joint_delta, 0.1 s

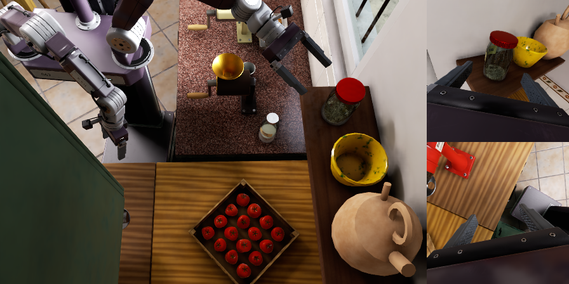R joints -56 53 76 -18 56 113, 368 149 234, 17 -20 -96, -73 -68 1, 90. L joints 83 20 90 85 27 86, 249 765 583, 54 76 -35, 82 -58 1, 105. Torso joints 866. Camera 801 544 1403, -38 -4 -92, -9 100 0

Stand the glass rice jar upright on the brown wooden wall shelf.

done
